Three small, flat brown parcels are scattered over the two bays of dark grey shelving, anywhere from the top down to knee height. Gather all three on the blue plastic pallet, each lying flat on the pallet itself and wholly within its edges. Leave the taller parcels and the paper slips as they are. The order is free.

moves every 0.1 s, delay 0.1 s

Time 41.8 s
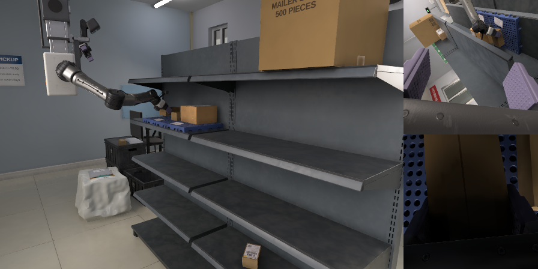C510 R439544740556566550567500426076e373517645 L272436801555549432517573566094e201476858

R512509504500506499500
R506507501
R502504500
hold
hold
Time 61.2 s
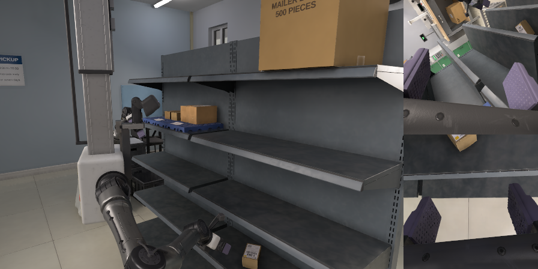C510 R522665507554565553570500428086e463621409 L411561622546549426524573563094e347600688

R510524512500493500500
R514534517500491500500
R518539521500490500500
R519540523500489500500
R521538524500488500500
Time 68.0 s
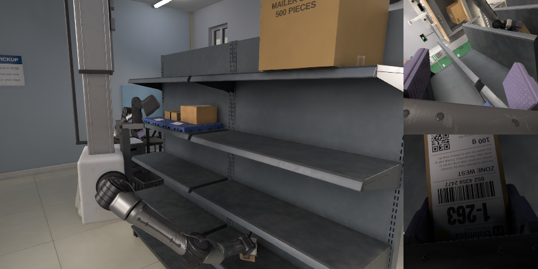C510 R560708559520567572596500474076e494650473 L411561622546549426524573564094e347600687

R455499479500483501500
R455499479501483500500
R455499479501483500500
R455500477500482501500
R455500476500482501500
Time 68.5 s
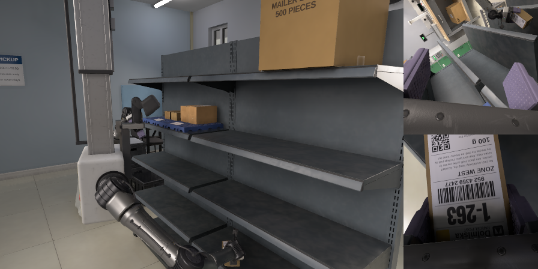C510 R536708548497567574600500504076e488651454 L411561622546549426524573563094e347600687

R456499475500483500500
R457499475500483500500
R461500477501484500500
R467500480501486501500
R477500485500490501500
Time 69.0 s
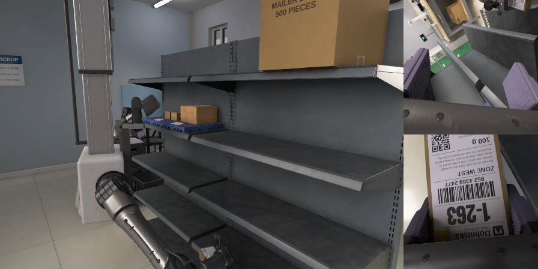C510 R513707535474567570594499535076e480649440 L411561622546549426524573563094e347600687

R487500491500494500500
hold
R499500499
hold
hold
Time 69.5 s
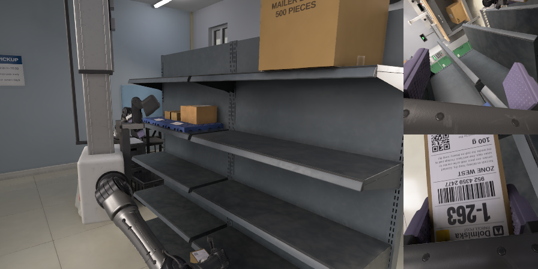C510 R506707530467567567590500544076e478647436 L411561622546549426524573564094e347600687

hold
R500499500e503497501
R500496501e503494501 L500497500
R500491500e501491500 L500492500e500492500
R500486500e501486500 L500486500e500487500
R501482500e501482500 L500482500e501482500
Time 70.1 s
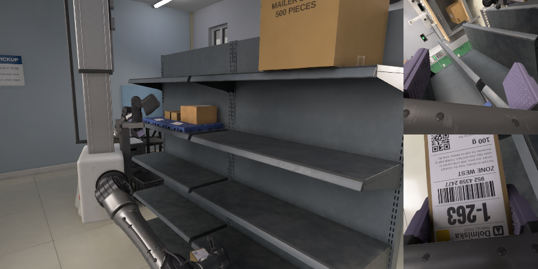C510 R506706530467567567590500544076e479645436 L411559622546549426524573563094e347599687

R501477500e500480500 L500477500e502478501
R500474500e500478499 L501475500e502476501
R500477500e500478500 L500477500e501477500
R500479500e500479500 L500479500e500479500
R499479500e500479500 L500479500e500479500
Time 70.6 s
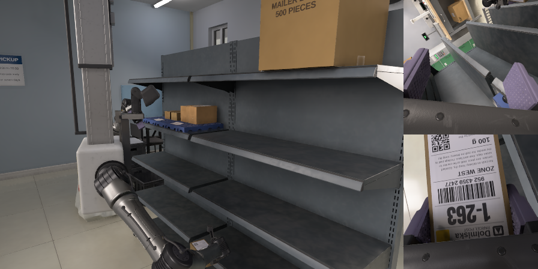C510 R506693530467567567590500544076e479634435 L411547622546549426524573564094e348587688

R500479500e500479500 L500479500e500479500
R501479500e500479500 L500479501e500479500
R500479500e500479500 L500479500e500479500
R500478500e500479500 L500479500e500479500
R500479499e500479500 L500479500e500479500
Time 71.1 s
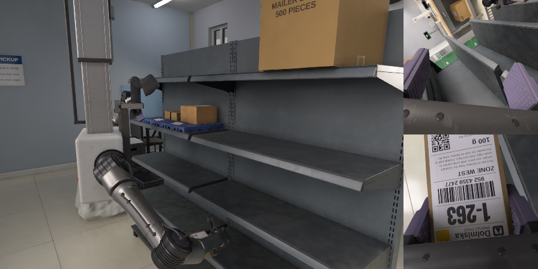C510 R506682530467567567590500544076e479622435 L411535622546549426524573564094e348575688

R500480500e500479500 L500480500e499480500
R500480500e500480501 L500480500e499480500
R500479500e500480501 L500480500e499480500
R500479500e500479500 L500479500e500479500
R500479500e501479500 L500479500e500479500
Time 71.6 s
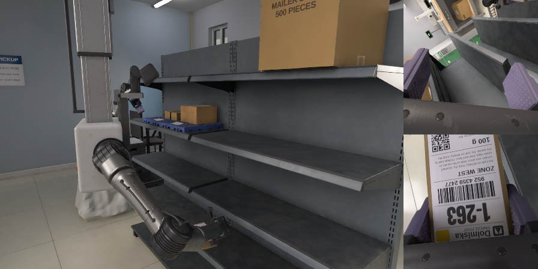C510 R506670530467567567590500544076e479610435 L411524622546549426524573564094e348564688

R500480500e500480500 L500480500e500480500
R500482500e500482501 L500483500e499482500
R500486500e500484502 L500487500e497486499
R500492500e500489502 L500492500e498491499
Re500496501
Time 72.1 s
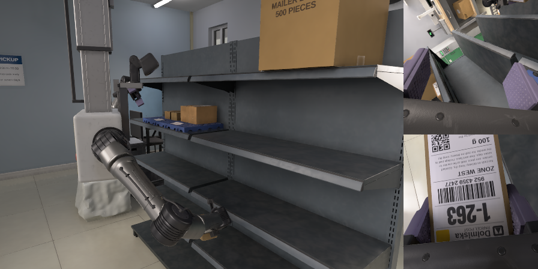C510 R506660530467567567590500544076e479600436 L411514622546549426524573563094e347553688

hold
hold
hold
hold
B500501500
B499504500
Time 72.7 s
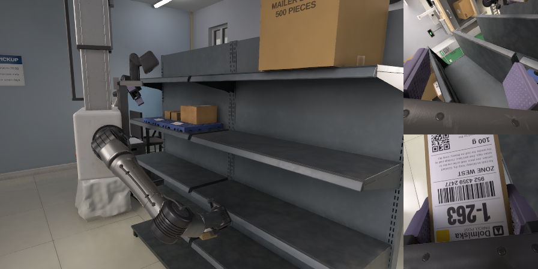C510 R506660530467567567590500544076e479599436 L411513622546549426524573564094e347553688

B497508500
B496513500
B494518500
B492524500
B492529500
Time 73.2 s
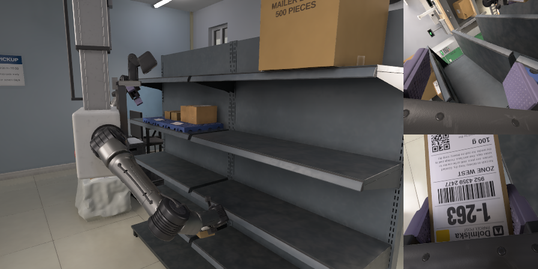C510 R503660534467567567590500544076e475599440 L408513626546549426524573563094e343553692

B490533499
B488537499
B487541500
B485545500
B484549500
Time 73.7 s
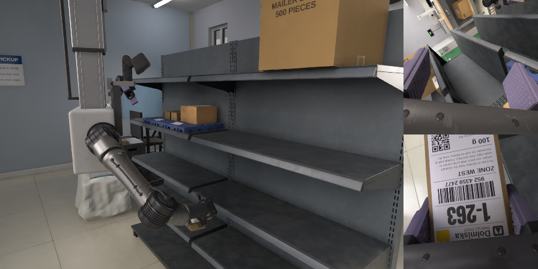C510 R491660550467567567590500544076e464599456 L396513642546549426524573563094e332553708

B484553499
B483556499
B481559500
B480562500
B480564499
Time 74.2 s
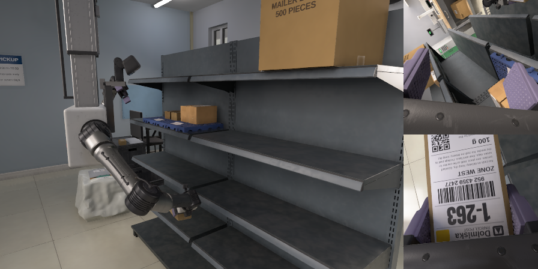C510 R473659575468567567590500544076e445599481 L378513667546549426524573563094e314553733

B479566499
B478567500
B478568500
B478569499
B478570499
